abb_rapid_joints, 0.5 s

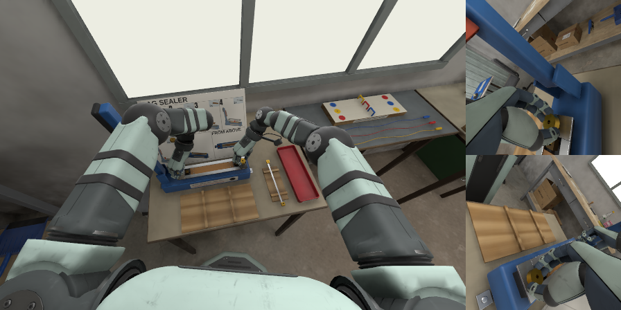R joints 88 -4 25 40 -17 -68 -106, 523 -7 106, -1 0 -100, -63 78 1, 18, tips 12 24 104, 19 55 105, 6 55 105, -8 35 47. L joints 95 -1 22 57 72 -58 109, 458 237 105, -1 1 -100, 91 -41 -1, 17, tips 12 -24 104, 20 -54 105, 4 -54 105, -9 -36 47. Torso joints 837. Base. Head 4 57. Camera 125 6 757, 54 4 -84, 7 -100 0
T_ROB_R: MoveAbsJ [88.0,-4.0,24.6,40.2,-17.3,-67.7,-106.3], vmax, fine, tool0;
T_ROB_R: g_MoveTo 18.1;
T_ROB_R: Set_thumb [12.1,24.2,103.7];
T_ROB_R: Set_index [19.5,55.3,104.9];
T_ROB_R: Set_middle [5.6,54.6,105.1];
T_ROB_R: Set_ring [-8.2,35.4,47.4];
T_ROB_L: MoveAbsJ [95.2,-1.2,22.4,57.5,72.1,-58.1,109.2], vmax, fine, tool0;
T_ROB_L: g_MoveTo 17.0;
T_ROB_L: Set_thumb [11.7,-24.5,104.0];
T_ROB_L: Set_index [20.4,-53.8,105.1];
T_ROB_L: Set_middle [4.3,-54.5,104.7];
T_ROB_L: Set_ring [-8.6,-35.7,47.2];
Set_torso [837.1];
Set_base [0.0,0.0,0.0];
Set_head [4.0,56.9];

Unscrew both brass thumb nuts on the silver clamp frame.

T_ROB_R: MoveAbsJ [99.6,6.2,28.3,72.8,-9.6,-28.3,-85.9], vmax, fine, tool0;
T_ROB_R: g_MoveTo 23.3;
T_ROB_R: Set_thumb [11.8,21.1,104.1];
T_ROB_R: Set_index [19.8,58.8,105.2];
T_ROB_R: Set_middle [5.6,58.5,105.5];
T_ROB_R: Set_ring [-8.2,35.0,47.7];
T_ROB_L: MoveAbsJ [104.0,-3.8,21.9,80.7,62.7,-34.4,98.0], vmax, fine, tool0;
T_ROB_L: g_MoveTo 22.9;
T_ROB_L: Set_thumb [11.5,-20.7,104.2];
T_ROB_L: Set_index [20.4,-57.3,105.3];
T_ROB_L: Set_middle [4.2,-58.4,105.2];
T_ROB_L: Set_ring [-8.5,-35.4,47.9];
Set_torso [836.2];
Set_base [0.1,0.0,0.0];
